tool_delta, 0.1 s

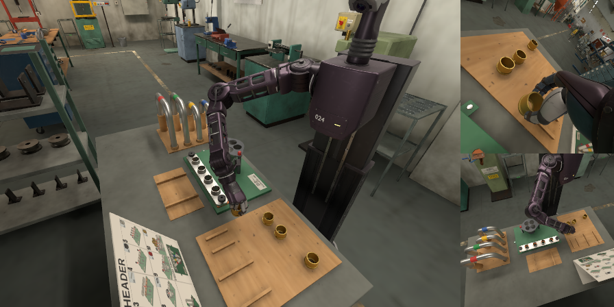R 33 654 532, -2 100 0, 60 2 -80, 36, tips 13 14 105, 20 62 105, 5 62 105, -8 34 49, -18 34 44. Base. Camera 741, 0 60 80, 100 -1 0

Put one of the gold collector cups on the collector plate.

R529456478500499515485t501513498i500495499m500494499r500500500l500501500 B500500500
